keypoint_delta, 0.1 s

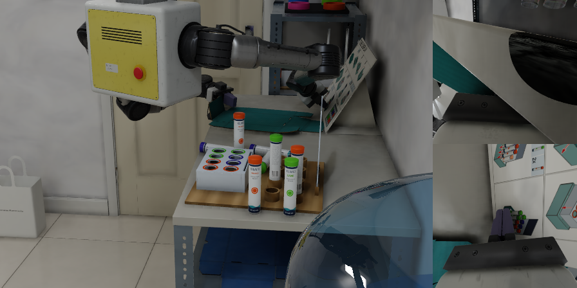R 400 623 2200, 61 64 47, 72 -70 2, 0. L 61 622 2220, 66 17 -74, 75 -2 66, 0. Base. Camera 1528, 0 34 94, 100 0 0

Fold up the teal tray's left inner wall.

R507504500498504499505497499 L501500499501499500501499500 B500500500
